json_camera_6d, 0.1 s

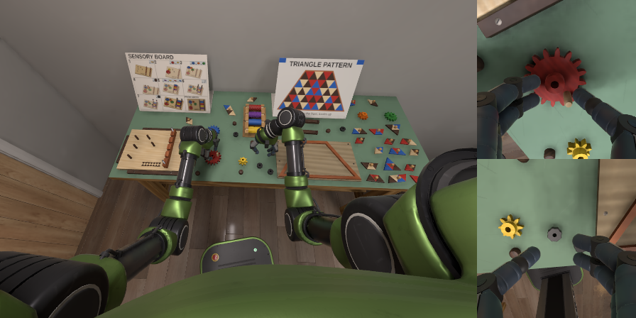R 111 -33 841, 0 48 88, 100 4 -3, 36, tips 0 -27 146, 12 26 146, -12 26 146. L -130 -32 916, 0 48 87, 52 -75 41, 36, tips 0 27 145, 12 -26 147, -12 -26 147. Base. Camera 838, 0 -48 -88
{"right": {"position": [0.111, -0.033, 0.841], "rotation": [0.050, -0.876, 0.479, 0.999, 0.043, -0.026], "gripper": 0.036, "thumb": [0.000, -0.027, 0.146], "index": [0.012, 0.026, 0.146], "middle": [-0.012, 0.026, 0.146]}, "left": {"position": [-0.130, -0.032, 0.916], "rotation": [-0.854, -0.454, 0.253, 0.520, -0.748, 0.413], "gripper": 0.036, "thumb": [0.000, 0.027, 0.145], "index": [0.012, -0.026, 0.147], "middle": [-0.012, -0.026, 0.147]}, "base": [0.000, 0.000, 0.000]}

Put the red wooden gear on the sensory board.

{"right": {"position": [0.111, -0.033, 0.841], "rotation": [0.050, -0.876, 0.479, 0.999, 0.043, -0.026], "gripper": 0.036, "thumb": [0.000, -0.027, 0.146], "index": [0.012, 0.026, 0.147], "middle": [-0.012, 0.026, 0.147]}, "left": {"position": [-0.129, -0.020, 0.935], "rotation": [-0.855, -0.454, 0.252, 0.519, -0.750, 0.410], "gripper": 0.017, "thumb": [0.000, 0.018, 0.145], "index": [0.012, -0.018, 0.147], "middle": [-0.012, -0.018, 0.147]}, "base": [0.000, 0.000, 0.000]}
